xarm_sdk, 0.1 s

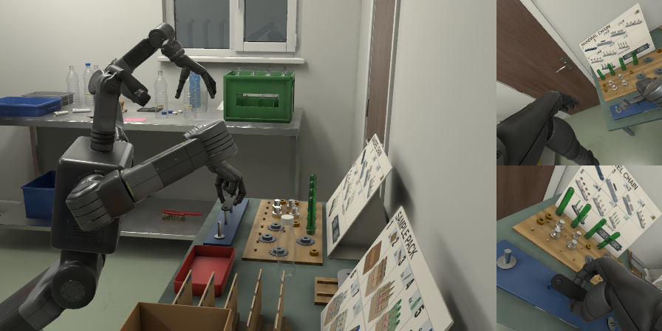R 417 127 925, -4 -2 -100, 95 -30 -3, 25, tips 15 26 124, 23 66 125, 6 67 125, -10 43 56, -22 41 51. L 321 339 1230, 0 0 -100, -100 0 0, 96, tips 15 12 123, 21 -106 124, 4 -106 125, -13 -107 122, -28 -104 102. Base. Camera 275 -1404 1475, 13 95 -27, 99 -13 1
right.set_servo_cartesian([416.6, 127.2, 924.7, -178.3, 2.0, 72.6])
right.set_gripper_position(225)
right.move_thumb(15.4, 26.2, 123.9)
right.move_index(23.5, 66.1, 125.0)
right.move_middle(6.4, 67.1, 125.0)
right.move_ring(-10.0, 43.2, 55.6)
right.move_little(-22.0, 41.5, 50.7)
left.set_servo_cartesian([320.9, 339.3, 1229.6, 180.0, -0.2, -90.0])
left.set_gripper_position(850)
left.move_thumb(15.0, 12.0, 123.1)
left.move_index(21.1, -105.7, 124.2)
left.move_middle(4.0, -106.2, 125.3)
left.move_ring(-12.6, -106.9, 121.5)
left.move_little(-28.2, -104.4, 102.2)
base.move(0.0, 0.0, 0.0)

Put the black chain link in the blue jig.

right.set_servo_cartesian([416.5, 126.8, 923.6, -178.3, 2.0, 72.6])
right.set_gripper_position(94)
right.move_thumb(16.3, 39.3, 120.4)
right.move_index(22.6, 59.1, 123.0)
right.move_middle(6.1, 60.9, 122.9)
right.move_ring(-10.1, 43.4, 55.5)
right.move_little(-21.7, 41.5, 50.6)
left.set_servo_cartesian([320.9, 339.2, 1229.7, 180.0, -0.3, -90.0])
base.move(-0.1, 0.0, 0.0)
